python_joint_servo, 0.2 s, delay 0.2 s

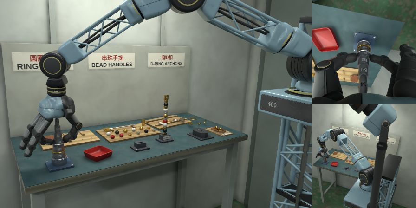R joints 23 61 -4 63 -1 53 -34, 847 -388 907, 2 -9 -100, 98 18 0, 33, tips 0 -30 158, 30 106 171, 0 26 159, -30 106 170. Torso joints 563. Base. Camera 974 553 1257, -47 -86 -22, -88 48 3
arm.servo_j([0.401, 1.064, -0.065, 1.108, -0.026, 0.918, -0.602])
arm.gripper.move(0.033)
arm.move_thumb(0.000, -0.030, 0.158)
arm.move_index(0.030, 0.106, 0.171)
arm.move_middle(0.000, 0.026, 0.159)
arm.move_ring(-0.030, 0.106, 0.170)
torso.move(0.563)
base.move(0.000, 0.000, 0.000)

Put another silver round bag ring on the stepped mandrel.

arm.servo_j([0.414, 1.077, -0.052, 1.091, -0.015, 0.935, -0.615])
arm.gripper.move(0.018)
arm.move_thumb(0.000, -0.028, 0.158)
arm.move_middle(0.000, 0.023, 0.158)
arm.move_ring(-0.030, 0.106, 0.171)
